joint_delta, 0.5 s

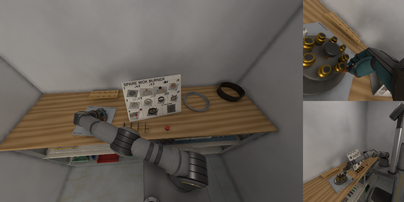R joints -72 66 -21 47 -24 60 89, 428 478 60, 7 -1 -100, 97 -24 7, 2, tips 13 32 103, 20 46 105, 4 48 104. Torso joints 526. Base. Camera 16 155 694, 65 -5 -76, -7 -100 0

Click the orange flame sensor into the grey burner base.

R501521500492500491509498t500515494i497492496m501490495 B500500500
